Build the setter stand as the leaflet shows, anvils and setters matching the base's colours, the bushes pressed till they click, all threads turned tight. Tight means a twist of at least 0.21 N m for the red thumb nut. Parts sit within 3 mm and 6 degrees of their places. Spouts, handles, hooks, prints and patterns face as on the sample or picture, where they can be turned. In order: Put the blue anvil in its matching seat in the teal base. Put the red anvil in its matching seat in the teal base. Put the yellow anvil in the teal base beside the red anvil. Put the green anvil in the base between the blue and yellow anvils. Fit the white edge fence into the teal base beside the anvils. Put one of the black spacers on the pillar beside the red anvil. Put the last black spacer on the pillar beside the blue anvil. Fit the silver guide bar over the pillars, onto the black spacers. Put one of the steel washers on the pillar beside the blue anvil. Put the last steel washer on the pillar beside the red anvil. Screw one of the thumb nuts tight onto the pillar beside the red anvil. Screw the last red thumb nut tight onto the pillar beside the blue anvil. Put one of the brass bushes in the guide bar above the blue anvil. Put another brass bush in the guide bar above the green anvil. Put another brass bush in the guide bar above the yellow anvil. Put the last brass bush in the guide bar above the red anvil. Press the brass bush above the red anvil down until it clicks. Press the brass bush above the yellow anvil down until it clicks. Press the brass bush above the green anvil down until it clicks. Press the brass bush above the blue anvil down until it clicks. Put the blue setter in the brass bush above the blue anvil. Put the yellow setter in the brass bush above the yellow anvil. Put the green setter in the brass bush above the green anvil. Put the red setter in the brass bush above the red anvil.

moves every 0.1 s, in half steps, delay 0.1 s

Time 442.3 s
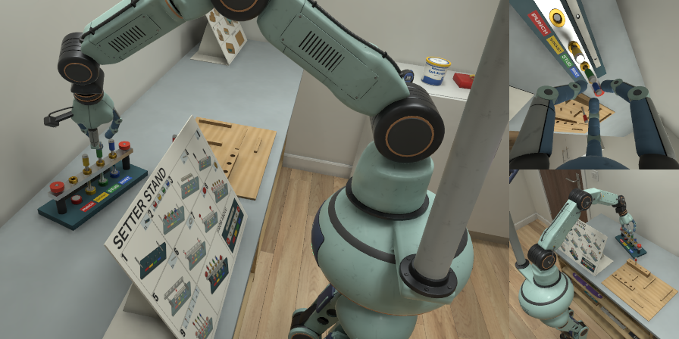C534 R418632469492592538484461591026t500479646i518510646m482510646e497530433

R532492527490474498500
R535494528491476495500
R536494530491476495500
R535496528491476495500
R535498528491476495500
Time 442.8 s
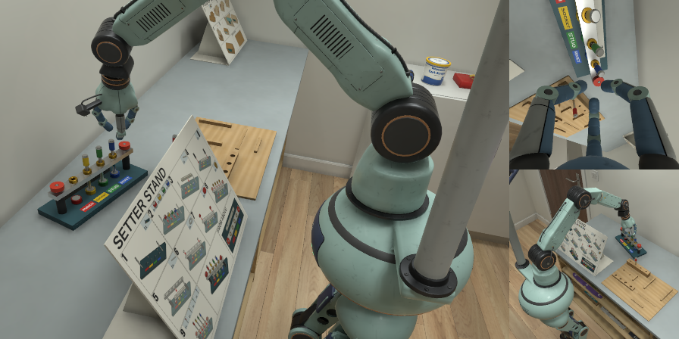C534 R427629477487595527461470587026t500479646i518510646m482510646e506522439

R532498527491474495500
R533500529490474493500
R533500529490476493500
R535500528492474493500
R535502528492474493500
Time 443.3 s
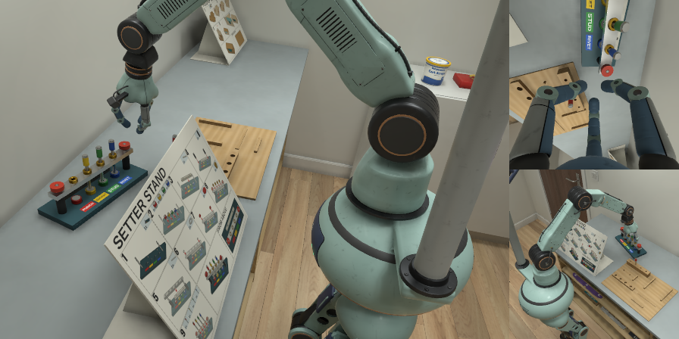C534 R436629484486598516440479577026t500479646i518510646m482510646e511518446

R533502529492476493500
R533504529494474492500
R532504527494474492500
R532504527494476492500
R533506529495476494500
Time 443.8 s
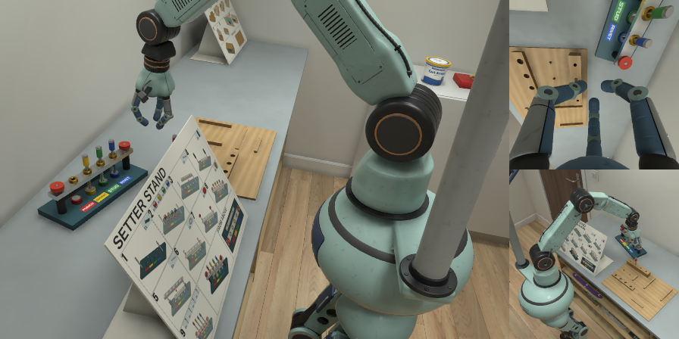C534 R445630491490599508423487563026t500479646i518510646m482510646e514518452

R532510527495476494500
R532512527496476491500
R530516526496476491500
R524524518497480493500
R515528513499486494500
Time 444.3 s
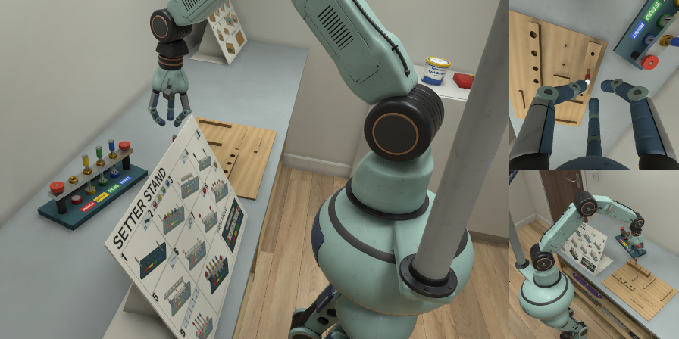C534 R455633499497600501409497541026t500479646i518510646m482510646e515520458

R508526507500492496500
R503522503
R500514500
R499510498
R499506498
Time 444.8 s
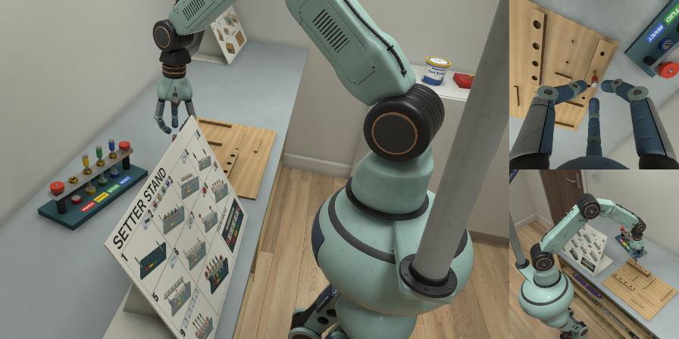C534 R457639501500600500406500535026t500479646i518510646m482510646e514523460

R500504500
hold
hold
hold
R501504502501500502500
R499510503
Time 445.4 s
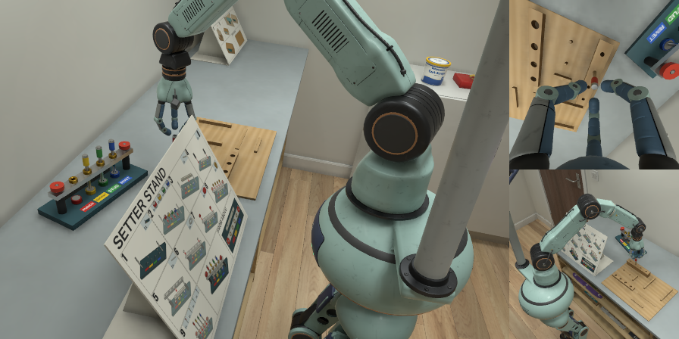C534 R457640501500600500406500535026t500479646i518510646m482510646e513524461

R499518503501500502500
R500524500
R500522500
R500520500
R500518500
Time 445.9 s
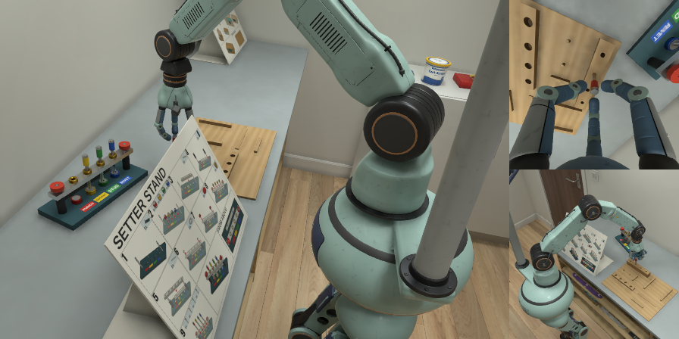C534 R457645502499600501406499535026t500479646i518510646m482510646e512526462

R500514500
R500506500
R500502500
hold
hold
Rt500505500i496498500m504498500
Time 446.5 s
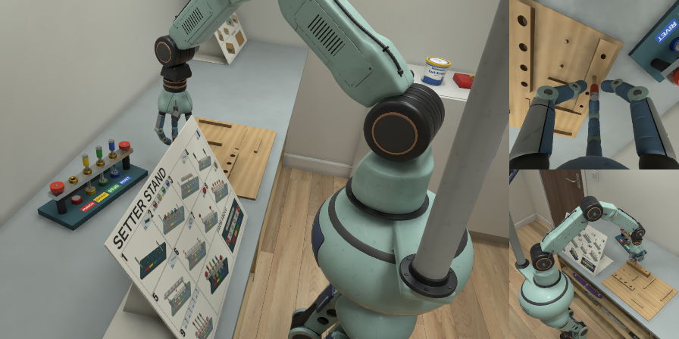C534 R457648502499600501406499535026t500479646i518510646m482510646e511528462

hold
Rt500505500i496497500
Rt500505500i496497500m504498500
Rt500505500i496497500m504498500
Rt500505500i495498500m504498500
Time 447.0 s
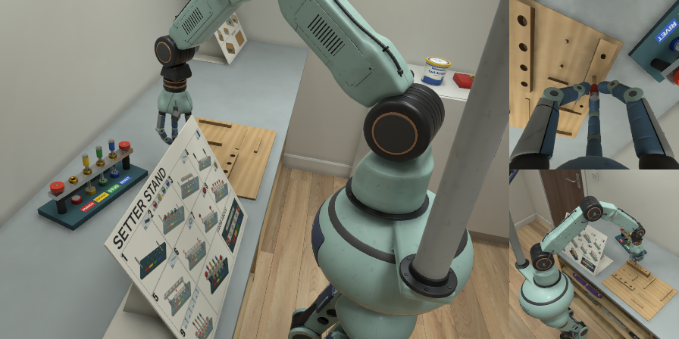C534 R457648502499600501406499535013t500486647i513507647m487508646e511528462

Rt500501500i499500500m500499500
Rt500503498i495497497m504497497
R500502500t500506496i491494494m509495495
Rt500509495i489493493m512494493
R500498500t500508496i490494494m511494494
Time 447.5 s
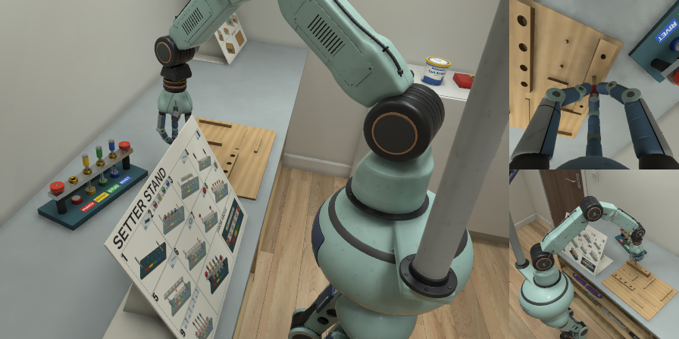C534 R457648502499600501406499535009t500488646i511506646m488507646e511528462

R500488500
R500476500
R500460500
R502448499
R499434498500494500500
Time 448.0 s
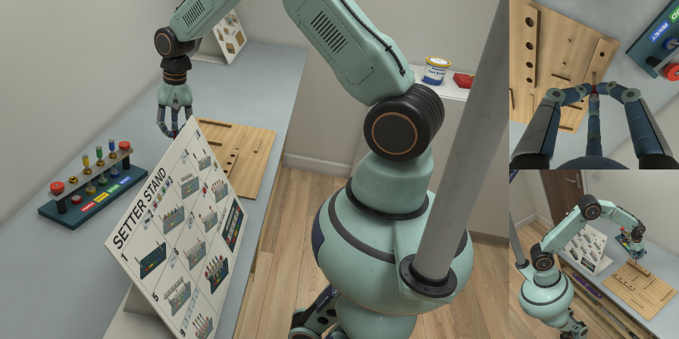C534 R457641502499600501406499535009t500488646i511506646m488507646e513525461

R494424492500486500500
R472432469499476498500
R452444443499470498500
R441458430500468500500
R436466424498466501500
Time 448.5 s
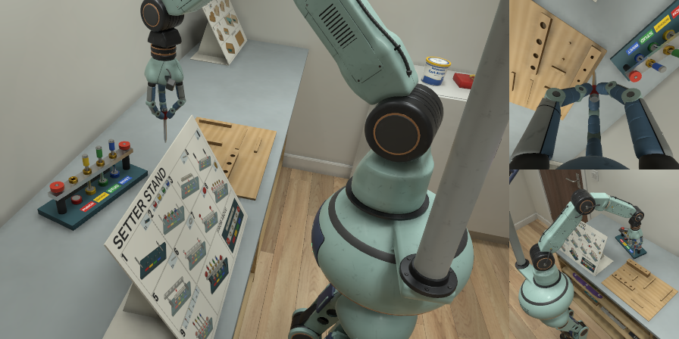C534 R450624493499600501401499516009t500488646i511506646m488507646e516518454

R437474421497466499500
R434476420500468500500
R432480421500468500500
R431482422500466500500
R429486427500468500500
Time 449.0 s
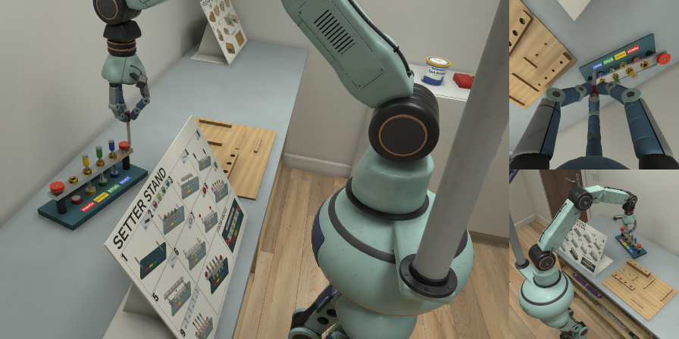C534 R432617471500600500401500483009t500488646i511506646m488507646e509520444

R426488431498468501500
R425496438498468501500
R426504446500466500500
R434514458500466500500
R446522470498468501500
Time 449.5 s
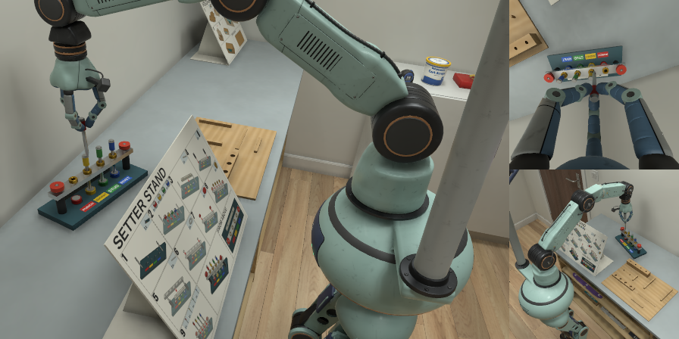C534 R412615453500600500412500453009t500488646i511506646m488507646e497533436

R465530481498474501500
R481534493501482502500
R493528499501492502500
R497522499
R500514500
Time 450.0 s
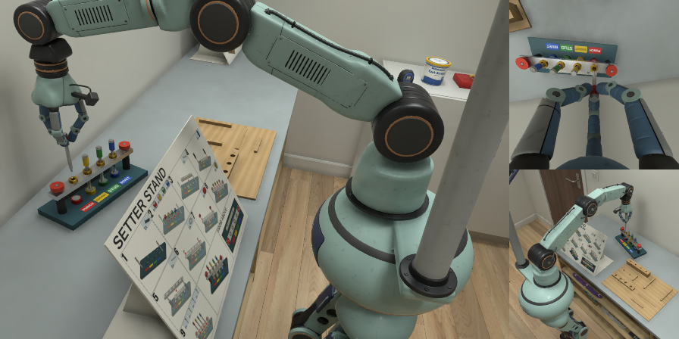C534 R405623450500600500421500439009t500488646i511506646m488507646e490546435

R500510500
R500506500
hold
hold
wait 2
R503504501499500503500
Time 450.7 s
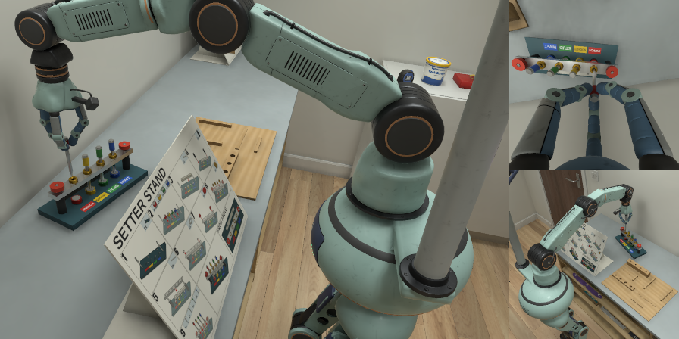C534 R405625450500600500421500439009t500488646i511506646m488507646e489547435

R504508500500500504500
R506508499500500504500
R506508499
R504510500501500502500
R501512502
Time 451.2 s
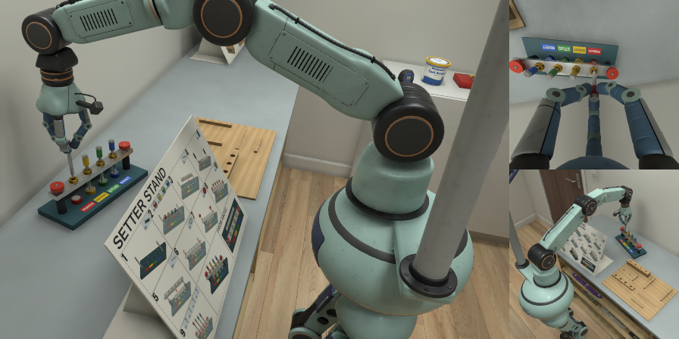C534 R406627449497600500421498439009t500488646i511506646m488507646e491543435

R500516500
R500522500
R500526500
R500532500m511495495
R500534500
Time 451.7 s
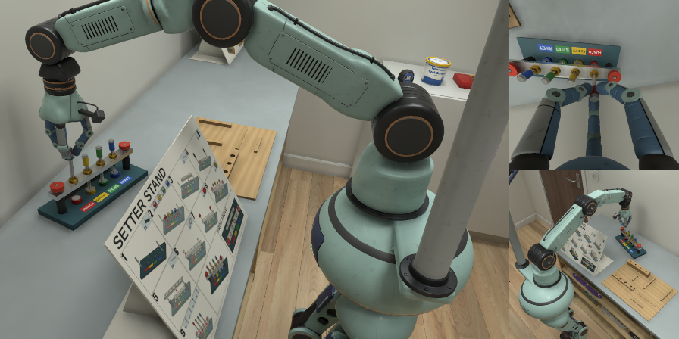C534 R406633450497600500421497439009t500488646i511506646m488507646e490544435

R500532500
R500526500
R500522500
R500516500
R500510500
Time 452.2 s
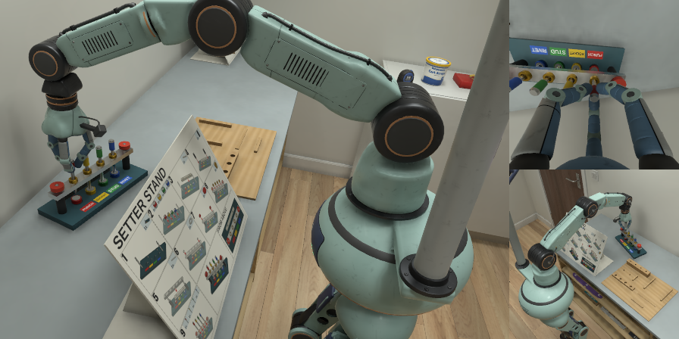C534 R406641450497600500421497439009t500488646i511506646m488507646e489548435

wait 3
Rt500504498i495497497m505497497
Rt500501500i499500500m501500500
Rt500498500i502501500m498501500
Rt500496500i503502500m497502500
Rt500489500i509505500m491505500
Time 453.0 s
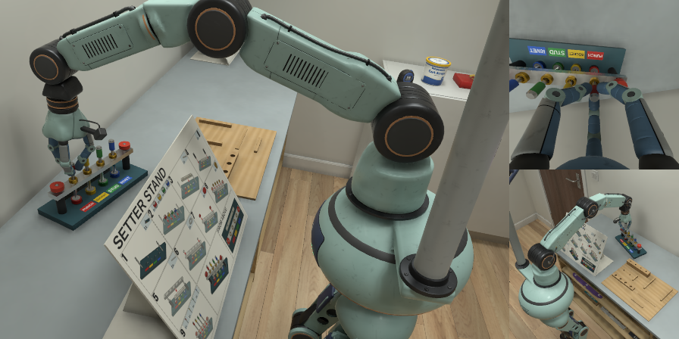C534 R406642450497600500421497439012t500487647i512507647m487508647e489549435

Rt500486500i512507500m488507500
Rm492505500
Ri505503500
hold
hold
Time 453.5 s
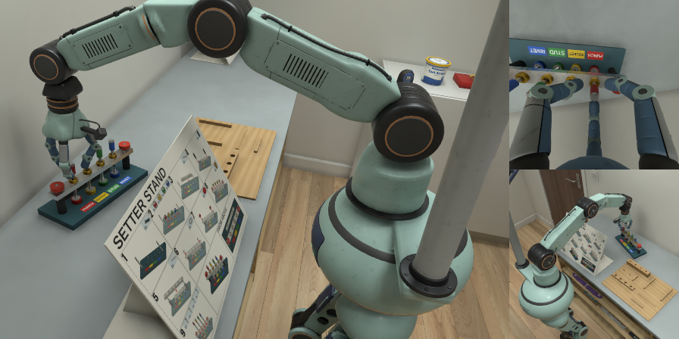C534 R406642450497600500421497439039t500472646i524514646m476514646e489549435

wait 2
R500494500
R500484500
R500472500
R500460500
R500452500
R500446500
